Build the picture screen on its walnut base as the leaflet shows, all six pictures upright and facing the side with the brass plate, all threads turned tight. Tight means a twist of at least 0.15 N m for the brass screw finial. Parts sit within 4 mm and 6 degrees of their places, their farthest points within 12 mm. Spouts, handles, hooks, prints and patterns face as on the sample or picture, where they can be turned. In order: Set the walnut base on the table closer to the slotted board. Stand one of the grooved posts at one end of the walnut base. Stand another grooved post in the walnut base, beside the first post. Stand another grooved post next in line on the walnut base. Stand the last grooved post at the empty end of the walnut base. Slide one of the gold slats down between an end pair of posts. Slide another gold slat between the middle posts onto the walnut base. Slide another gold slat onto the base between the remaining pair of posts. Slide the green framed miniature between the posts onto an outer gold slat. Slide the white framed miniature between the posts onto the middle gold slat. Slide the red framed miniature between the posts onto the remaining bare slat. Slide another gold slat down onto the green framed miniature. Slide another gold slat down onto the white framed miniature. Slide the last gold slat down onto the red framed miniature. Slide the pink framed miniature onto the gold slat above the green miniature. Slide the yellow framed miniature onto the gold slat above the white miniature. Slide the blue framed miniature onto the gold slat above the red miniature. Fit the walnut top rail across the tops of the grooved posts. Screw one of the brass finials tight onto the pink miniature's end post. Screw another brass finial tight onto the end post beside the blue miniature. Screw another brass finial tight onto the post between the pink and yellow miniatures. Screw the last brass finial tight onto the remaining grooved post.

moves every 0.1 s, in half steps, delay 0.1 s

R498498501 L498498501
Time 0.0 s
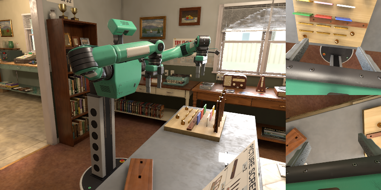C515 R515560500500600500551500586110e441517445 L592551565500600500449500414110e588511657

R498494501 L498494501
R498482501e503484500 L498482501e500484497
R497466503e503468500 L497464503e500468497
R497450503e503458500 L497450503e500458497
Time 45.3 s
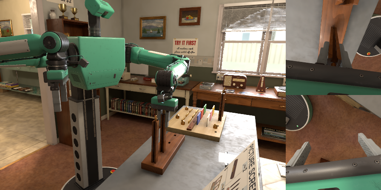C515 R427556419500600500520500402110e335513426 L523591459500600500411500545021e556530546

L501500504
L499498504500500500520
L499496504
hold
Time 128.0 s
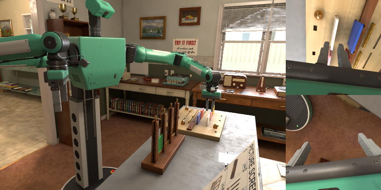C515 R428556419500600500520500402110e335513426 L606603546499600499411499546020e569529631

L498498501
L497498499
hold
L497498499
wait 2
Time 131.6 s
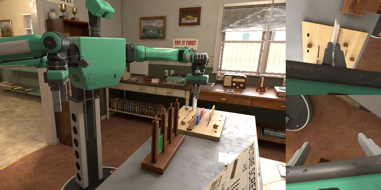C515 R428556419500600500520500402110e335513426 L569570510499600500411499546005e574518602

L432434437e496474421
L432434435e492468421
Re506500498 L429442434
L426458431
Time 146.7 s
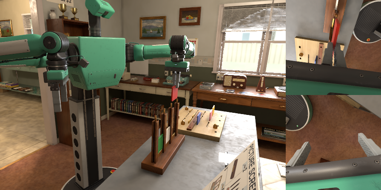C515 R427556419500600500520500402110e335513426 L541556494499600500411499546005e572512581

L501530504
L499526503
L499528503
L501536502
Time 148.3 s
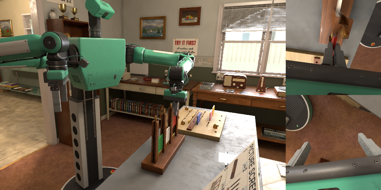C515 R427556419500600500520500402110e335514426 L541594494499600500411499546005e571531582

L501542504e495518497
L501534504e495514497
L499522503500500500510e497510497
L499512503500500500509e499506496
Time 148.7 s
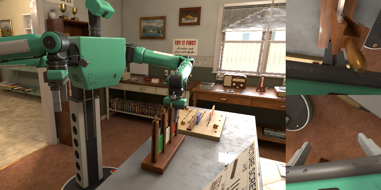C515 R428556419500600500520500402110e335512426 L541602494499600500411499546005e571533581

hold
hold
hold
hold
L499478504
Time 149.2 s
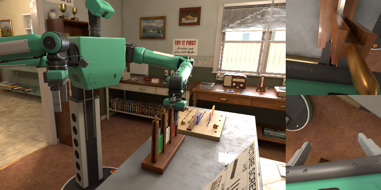C515 R427556419500600500520500402110e335513426 L541603494499600500411499546014e570534581

L499454504
L499428503
L499412503
L501398502e506448498
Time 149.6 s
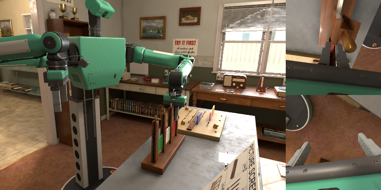C515 R427556419500600500520500402110e335513426 L541593494499600500411500546014e571528582

L499396504
L503404510
L507420517
L515446527
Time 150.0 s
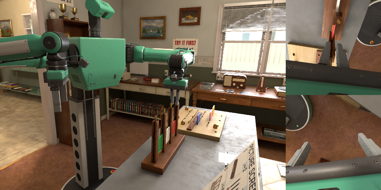C515 R427556419500600500520500402110e335513426 L541574494500600500411500546014e572520583

L522468537
L532486555
L541500571
L547520584e505504591
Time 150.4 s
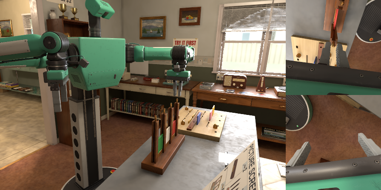C515 R427556419500600500520500402110e335513426 L545566502500600500411500546014e573517591

L550538587
L547556584
L543566577
L544570574
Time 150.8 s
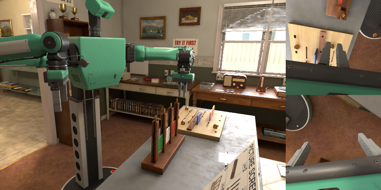C515 R427556419500600500520500402110e335513426 L557576521499600500411499546014e573521615

L544570574
L542570575
L540570575
L542572575e480512563
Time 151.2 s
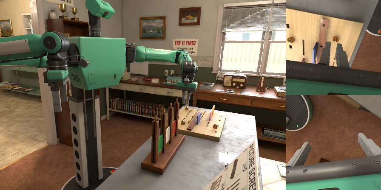C515 R428556419500600500520500402110e335513426 L566591536499600500411499546014e569526631

L542570573e480508557
L540566569e481506548
L537562566e482506543
L532552557
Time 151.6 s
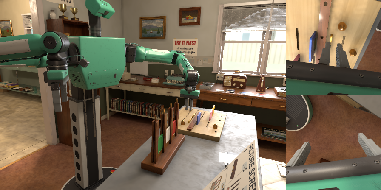C515 R428556419500600500520500402110e335513426 L574604549499600500411499546014e566527639

L523540545
L516528531
L510518520
L505508511
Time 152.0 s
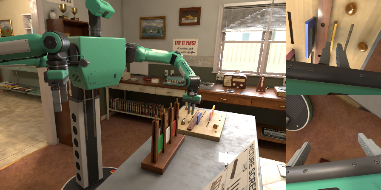C515 R428556419500600500520500402110e335513426 L579614558499600500411499545014e563528645

hold
hold
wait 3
L497498499
hold
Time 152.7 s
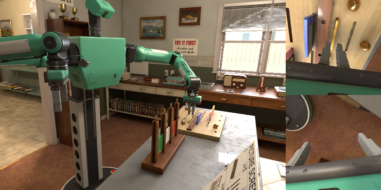C515 R428556419500600500520500402110e335513426 L580615560499600500411499545014e563528646

L497498499
hold
hold
L499510503
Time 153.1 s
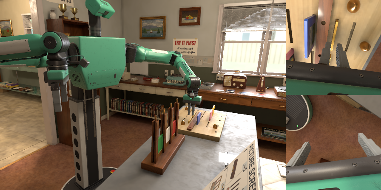C515 R428556419500600500520500402110e335513426 L580615559499600500411499545014e563528646

L499520503
L498526501
L498522501
L498518501
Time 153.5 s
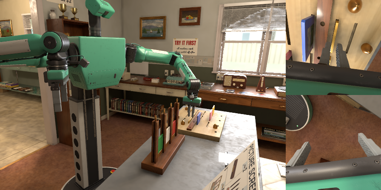C515 R428556419500600500520500402110e335513426 L580619559499600500411499545014e564530644

L498514501
hold
hold
L499498503497500499486
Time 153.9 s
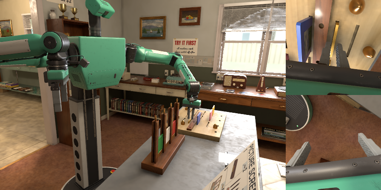C515 R428556419500600500520500402110e335513426 L580622559499600500411499545014e564531644

hold
hold
hold
L500498500
hold
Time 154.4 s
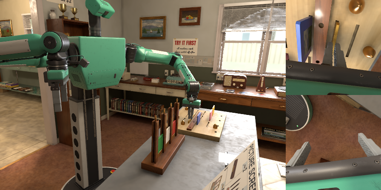C515 R428556419500600500520500402110e335513426 L580622559499600499411500545005e563531645

hold
hold
L497480499
L494460495
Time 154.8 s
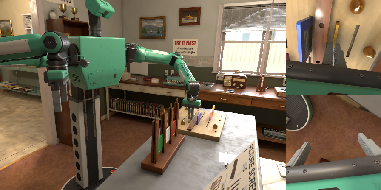C515 R428556419500600500520500402110e335513426 L580621559499600499411500545005e563530645

L488444483
L479436467
L472424450e516486470
L465416442e519484461
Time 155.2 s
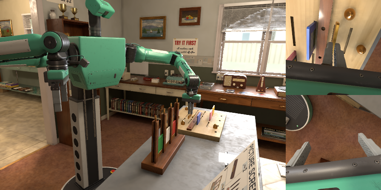C515 R428556419500600500520500402110e335513426 L576607552500600499411500545005e565528642

L464412438e521480454
L464412440
L464412440
L464412440
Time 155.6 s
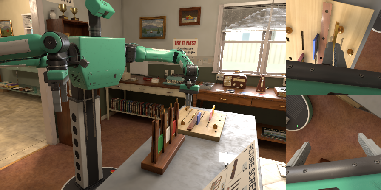C515 R428556419500600500520500402110e335513426 L570591541500600499411500546005e568525636

L464412440
L464414440501500502500
L465416442
L466422444e513470435
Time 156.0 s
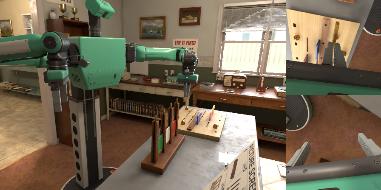C515 R428556419500600500520500402110e335513426 L563573528499600499411500546005e572520623

L466438446e509472434
L466460446e507478435
L460480433
L453492416
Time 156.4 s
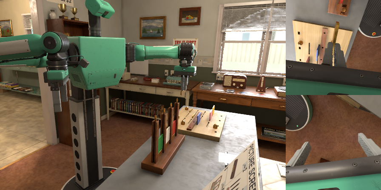C515 R427556419500600500520500402110e335513426 L556562516499600500411499546005e574515609

L446500408
L445500406
L445498406
L444498407e477492392
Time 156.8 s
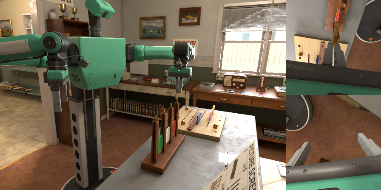C515 R428556419500600500520500402110e335513426 L543562493499600500411499546005e572515582

L444498407
L445498406
L445498406
L447500410
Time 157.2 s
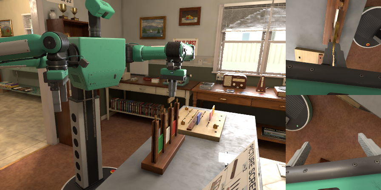C515 R427556419500600500520500402110e335513426 L533562475499600500411499546005e567513565

L451498417e454498414
Re504496499 L456500426e455496422
L464502440e458496438
Re501508497 L474508456
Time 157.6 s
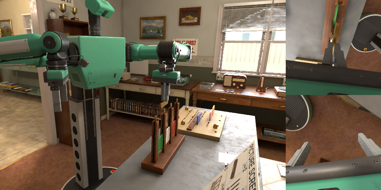C515 R427557419500600500520500402110e335514426 L522562456499600500411499546005e555513544

L482504468
L488506481
L494508494
hold
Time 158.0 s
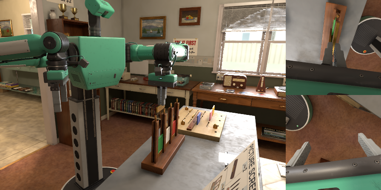C515 R427556419500600500520500402110e335513426 L519564451499600500411500546005e552513539

hold
L499498504
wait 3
L502498506
hold
hold
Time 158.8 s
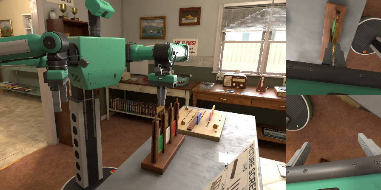C515 R427556419500600500520500402110e335513426 L519564451499600500411500546005e552513539

hold
L499514503
L499530503
L499534503
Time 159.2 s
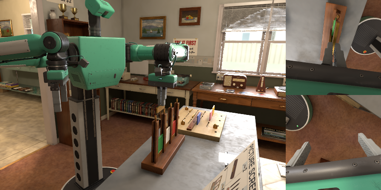C515 R427556419500600500520500402110e335513426 L519565451499600500411500546005e552513539

L501528502
L499524503
L499522504
L499528504
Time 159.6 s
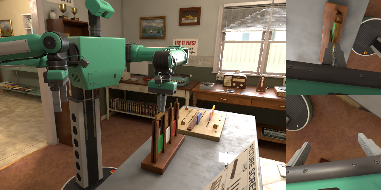C515 R427556419500600500520500402110e335513426 L519572451499600500411499546005e552518539

L501538504
L501548502
L501550502
L499550503
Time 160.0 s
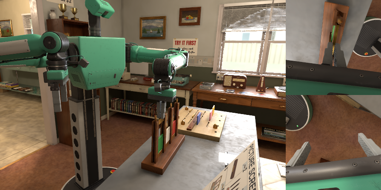C515 R427556419500600500520500402110e335513426 L519581451499600500411499546005e552524539

L499550504
L501546502
L501538504
L499528504
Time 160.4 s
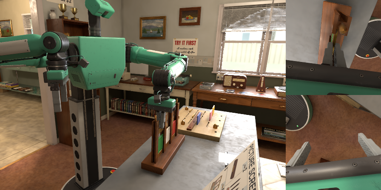C515 R427556419500600500520500402110e335513426 L519591451499600500411499546005e551528539

L499518504500500500510
L501508502501500502509
hold
hold
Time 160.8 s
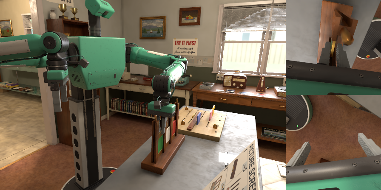C515 R427556419500600500520500402110e335513426 L519596451498600500411499546014e551531539

hold
hold
L499478504
L499454504e503470497
L501426502
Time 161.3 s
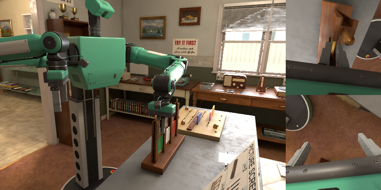C515 R427556419500600500520500402110e335513426 L519593451498600500411498546014e551528539

L499408504
L500404506
L504412511
L508432520
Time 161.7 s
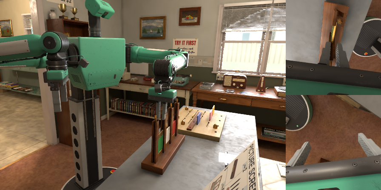C515 R427556419500600500520500402110e335514426 L519577451499600500411499546014e552521539

L516452531
L528474548500498500500e530486541
L535490565e536492554
Re502500499 L545498582e546498574
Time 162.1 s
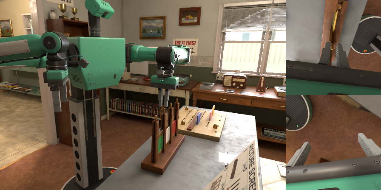C515 R427556418500600500520500402110e335513426 L524566459499600500411499545014e559515548

L550500593e548508588
L554494598e544502593
L553500603500500500500e541504598
L553500601e534500602
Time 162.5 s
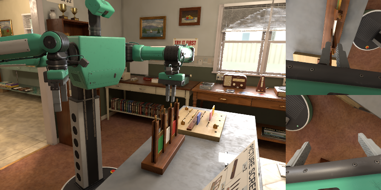C515 R427557419500600500520500402110e335513426 L534567478499600499411499545014e569516569

L554496598
L554500600
L554498600
L553508601
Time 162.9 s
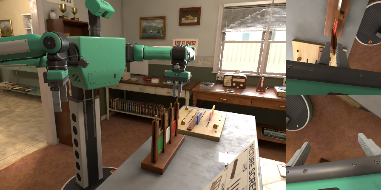C515 R427556419500600500520500402110e335512426 L546566499499600499411499545014e574516591

L552520599
L551534595
L550546591e493516599
L548554588e489510592
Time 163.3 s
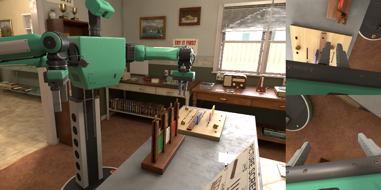C515 R427556419500600500520500402110e335512426 L555570516498600499411499545014e574519608

L546554586499502498500
L546556586
L546556588
L546556588
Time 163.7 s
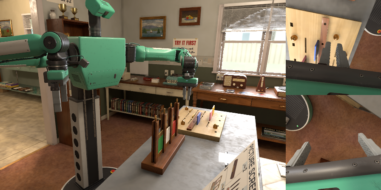C515 R427556419500600500520500402110e335513426 L567584536499600499411500546014e569523633

L546554586
L546554586
L546554586
L545556589
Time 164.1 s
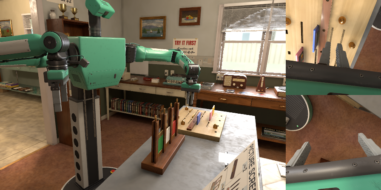C515 R428556419500600500520500402110e335513426 L576594552499600498411499546014e564524644

L544554587
L543552583
L541548577502500499500
L533540565
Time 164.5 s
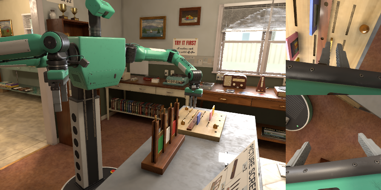C515 R428556419500600500520500402110e335513426 L586608572498600498411499546014e557524658

L527532552
L518522536
L512514524
L505506511
